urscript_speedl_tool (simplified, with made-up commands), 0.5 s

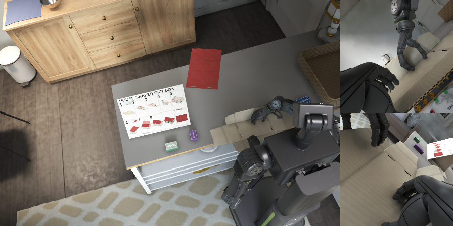R 372 1763 928, 0 100 1, -98 0 -19, 44, tips 13 11 105, 18 67 105, 3 68 105, -11 68 102, -23 70 92. L 322 1753 776, -8 82 57, 10 57 -81, 56, tips 13 -3 104, 18 -71 105, 3 -71 106, -11 -71 102, -23 -73 91. Base. Camera 2518, -10 86 50, 99 12 0

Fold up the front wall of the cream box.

right: speedl(in_tool([0.000, 0.000, 0.000, 0.00, 0.00, 0.00]), a=5)
right: rq_move(97)
right: set_thumb([-0.001, 0.000, 0.000])
right: set_index([0.000, 0.000, 0.000])
right: set_middle([0.000, -0.002, -0.002])
right: set_ring([0.000, 0.000, 0.000])
right: set_little([0.000, 0.000, 0.000])
left: speedl(in_tool([-0.007, -0.114, -0.023, -0.01, -0.02, -0.02]), a=5)
left: rq_move(132)
left: set_thumb([-0.002, -0.011, 0.001])
left: set_index([0.000, 0.000, 0.000])
left: set_middle([0.000, 0.000, 0.000])
left: set_ring([0.000, 0.000, 0.000])
left: set_little([0.000, 0.000, 0.000])
set_base([0.000, 0.000, 0.000])
